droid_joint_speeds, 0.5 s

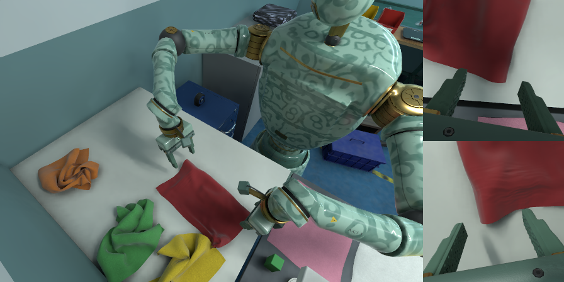R joints 110 41 -99 94 127 -87 -17, 563 -164 845, -2 23 -97, 100 6 -1, 69. L joints 87 36 -68 100 118 -109 8, 546 121 843, 2 -24 -97, -100 -5 0, 65. Torso joints 190. Base. Camera 761 140 1405, -45 -41 -79, -71 71 4

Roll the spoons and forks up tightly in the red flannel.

[-0.11, -0.19, -0.11, -0.07, -0.24, 0.02, 0.15, 0.37, -0.05, -0.16, -0.16, -0.11, -0.19, -0.04, 0.07, 0.42, 0.000, 0.000, 0.000, 0.000]
